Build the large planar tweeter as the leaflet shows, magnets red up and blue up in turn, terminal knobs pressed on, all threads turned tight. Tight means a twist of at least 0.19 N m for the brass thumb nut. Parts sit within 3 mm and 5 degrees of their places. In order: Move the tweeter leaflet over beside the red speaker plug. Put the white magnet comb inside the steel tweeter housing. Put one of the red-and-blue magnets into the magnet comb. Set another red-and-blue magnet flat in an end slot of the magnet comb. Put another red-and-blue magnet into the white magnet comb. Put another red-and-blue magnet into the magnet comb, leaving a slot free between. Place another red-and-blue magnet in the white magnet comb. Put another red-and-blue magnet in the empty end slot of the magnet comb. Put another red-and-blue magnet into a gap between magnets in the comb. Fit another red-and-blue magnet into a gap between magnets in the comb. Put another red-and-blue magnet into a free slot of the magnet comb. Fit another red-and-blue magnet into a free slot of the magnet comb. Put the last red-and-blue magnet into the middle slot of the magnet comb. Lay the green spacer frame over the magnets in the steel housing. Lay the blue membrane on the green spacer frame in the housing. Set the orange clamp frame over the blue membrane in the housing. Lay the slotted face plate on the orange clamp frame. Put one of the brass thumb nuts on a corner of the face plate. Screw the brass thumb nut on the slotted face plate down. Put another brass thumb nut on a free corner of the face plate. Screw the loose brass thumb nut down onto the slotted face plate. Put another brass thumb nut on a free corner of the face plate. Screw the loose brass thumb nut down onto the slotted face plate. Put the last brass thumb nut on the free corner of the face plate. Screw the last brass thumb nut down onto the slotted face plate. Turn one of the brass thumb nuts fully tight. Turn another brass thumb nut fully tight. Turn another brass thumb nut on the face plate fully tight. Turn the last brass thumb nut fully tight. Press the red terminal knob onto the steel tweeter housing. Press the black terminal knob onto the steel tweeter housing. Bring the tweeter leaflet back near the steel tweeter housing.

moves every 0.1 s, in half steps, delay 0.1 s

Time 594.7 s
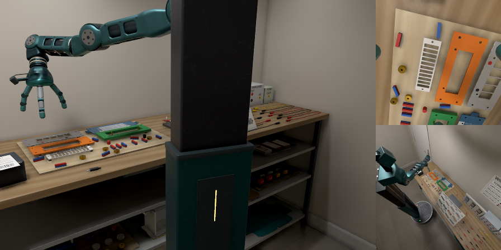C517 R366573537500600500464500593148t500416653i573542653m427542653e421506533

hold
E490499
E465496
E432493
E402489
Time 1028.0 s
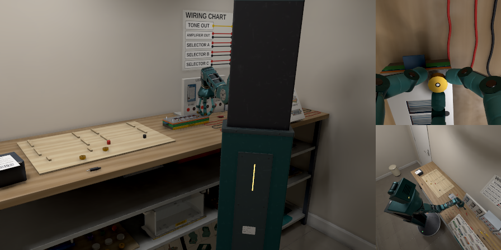C517 R529610676501600500502500400026t500476652i517510652m482510653e553568598

R498498500500602500500t500530482i465480471m536479470
R498498502500604500500i466480471m537479469
R498498502500602498500
R498496502502602498500m537479469
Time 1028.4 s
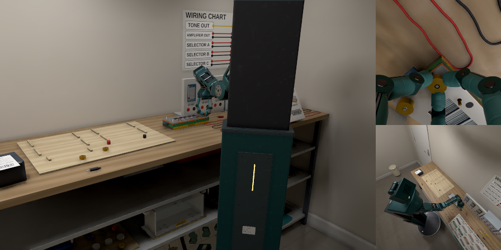C517 R529611675499600499429499429016t500483650i513507650m484509651e545560605

R498496504502604498500t500523486i469483475m534480473
R498496504500604498500t500511494i485491491m517490490
R500496504500602498500t500499500i499500500m500500501
R500496504500542498500i501500500m499500500
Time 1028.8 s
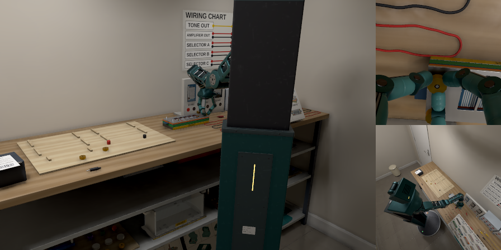C517 R529611675500600500400500498018t500482650i513508650m484509651e540547617

R502498504498460498500t500499500i501500500m499501500
R502500502498412500500i500500499m499501499
R502498500500400500500t500500499
R502500498500398500500
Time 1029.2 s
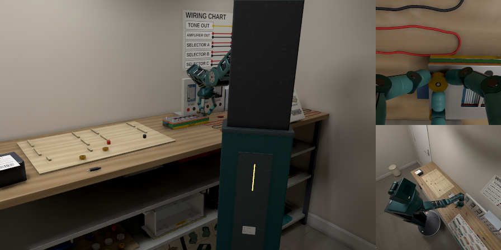C517 R529610676500600499405500468023t500480651i517510651m483510651e542556610

R502500498500398500500i498499499
R502500500500400500500
R500502500500400500500t500495502i501501501m498501501
R500502500500398500500i503502501m502499501
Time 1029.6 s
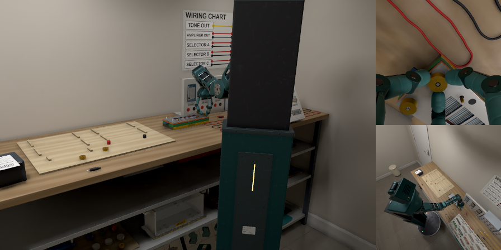C517 R529610676500600499454499411023t500480650i516509651m482510651e549565601

R502500500502400502500i503502501
R502500500502460502500t500498501m503498501
R502500500500542500500t500508497i489494495m509495495
R500502500498588500500t500521491i474485485m524486484
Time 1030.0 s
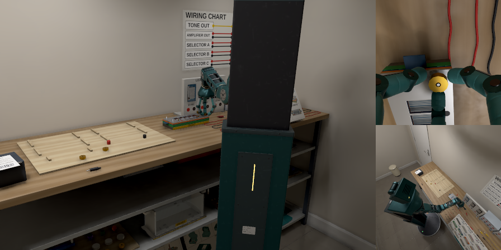C517 R529610675500600500496500400027t500475652i519511652m483510653e552567599

R500500502500600500500t500530483i465480472m534480470
R500498504502604498500t500526484i467481472m534480470
R500498504502604498500i468482474
R502496504500604498500m533481472
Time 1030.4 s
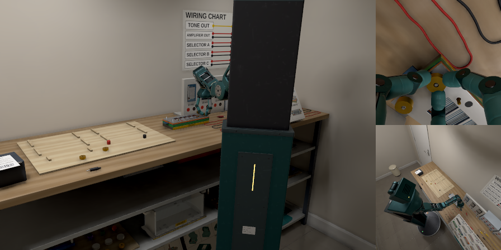C517 R529611675500600500429500429016t500481650i513507649m487508650e545561605

R502496504500604498500t500524486i471484477m530483476
R504496504500602498500t500511495i486492492m515491491
R504496504500600500500t500499500i500500501m501500500
R506496501498542500500i501500500m499500500
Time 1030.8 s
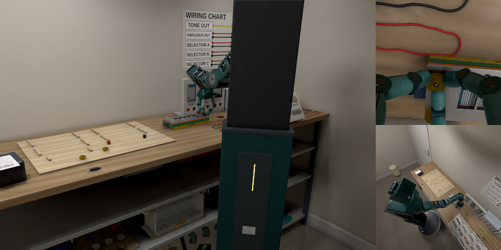C517 R528611675500600501400500497017t500480650i513508650m486508650e540546617

R506498501498462498500
R504500500500412500500
R504500498500398500500
R504500498500396498500
